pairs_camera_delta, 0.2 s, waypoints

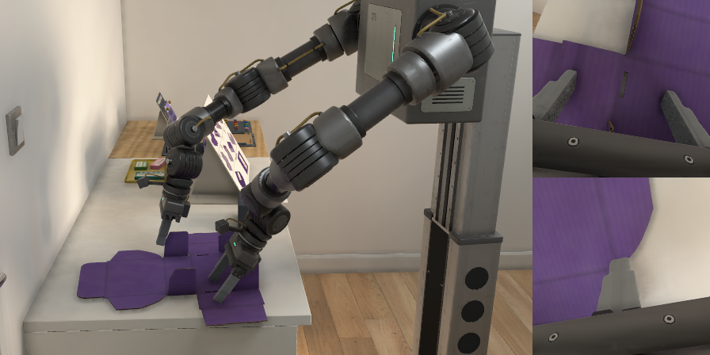R -267 159 1743, -30 93 21, -19 -27 94, 0. L -113 249 1575, -58 80 15, -18 -31 93, 96. Base. Camera 745, 1 -95 -31

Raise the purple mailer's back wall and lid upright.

R: position x=+15 y=-14 z=-2 rotation rx=+0.1 ry=+0.0 rz=-0.2 | L: position x=-5 y=+16 z=+3 rotation rx=-0.2 ry=-0.1 rz=-0.2 grip=+1 | base forward=+0 left=+0 turn_left=+0.0
